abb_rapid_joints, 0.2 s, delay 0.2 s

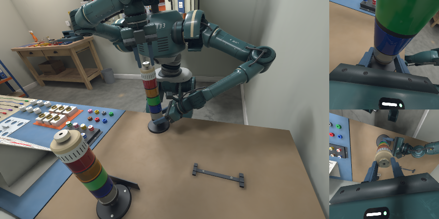R joints 111 -5 -81 74 -71 101 -128, 392 105 319, -1 1 -100, -50 86 1, 37. L joints 51 64 -82 114 -59 29 -69, 390 107 52, 14 -85 -50, -99 -16 -1, 56. Torso joints 373. Base. Camera 856 391 500, -71 -37 -60, -37 92 -13
T_ROB_R: MoveAbsJ [110.8,-4.5,-81.4,74.3,-70.8,101.3,-127.6], vmax, fine, tool0;
T_ROB_R: g_MoveTo 36.6;
T_ROB_L: MoveAbsJ [51.4,63.9,-81.5,113.5,-59.1,28.8,-69.3], vmax, fine, tool0;
T_ROB_L: g_MoveTo 55.5;
Set_torso [372.7];
Set_base [0.0,0.0,0.0];

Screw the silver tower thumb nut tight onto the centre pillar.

T_ROB_R: MoveAbsJ [108.2,-5.0,-78.2,74.0,-73.7,103.8,-162.5], vmax, fine, tool0;
T_ROB_R: g_MoveTo 23.4;
T_ROB_L: MoveAbsJ [51.3,63.9,-81.5,113.5,-59.0,28.9,-69.5], vmax, fine, tool0;
T_ROB_L: g_MoveTo 45.5;
Set_base [-0.2,0.0,0.0];
